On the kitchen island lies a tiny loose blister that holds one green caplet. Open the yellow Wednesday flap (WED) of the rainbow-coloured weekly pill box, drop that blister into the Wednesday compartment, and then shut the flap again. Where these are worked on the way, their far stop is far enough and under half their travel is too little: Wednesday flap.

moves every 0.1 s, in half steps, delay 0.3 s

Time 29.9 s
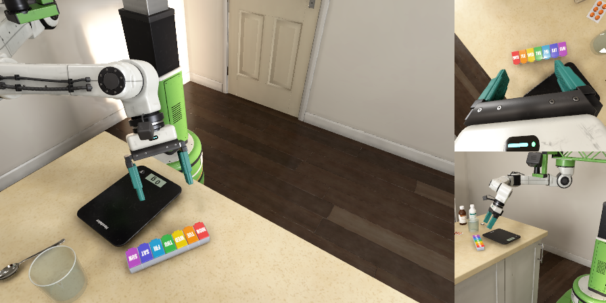C541 R469620352522587455410500457094e374564382

hold
hold
hold
hold
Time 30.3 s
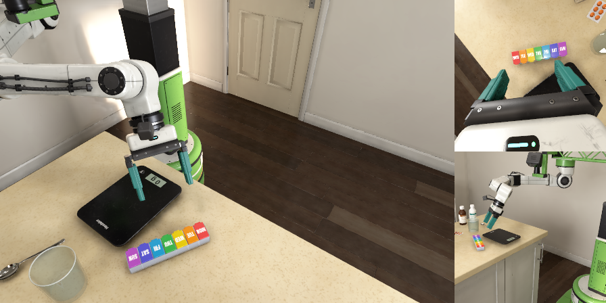C541 R469620352522587455410500457094e374564382

done
